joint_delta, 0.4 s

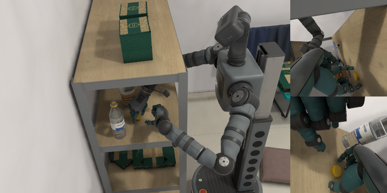R joints 63 26 -61 98 49 -73 8, 510 -12 15, 18 -13 -98, 63 78 2, 36, tips 15 10 124, 15 80 126, 7 43 69, -10 41 62, -22 40 54. L joints 46 54 -45 110 114 -54 -116, 444 57 74, 64 -55 -53, 63 77 -3, 35, tips 15 -13 124, 15 -81 126, 6 -44 74, -10 -40 66, -21 -39 60. Torso joints 664. Camera 439 1041 1030, 2 -77 -64, -100 5 -8

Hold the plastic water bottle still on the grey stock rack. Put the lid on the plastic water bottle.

R500501501500501501499530t501482500i500520500m499501504r500500503l501499504 L500500500500500500500501t500500501i500500500m500500500r500500500l500500500
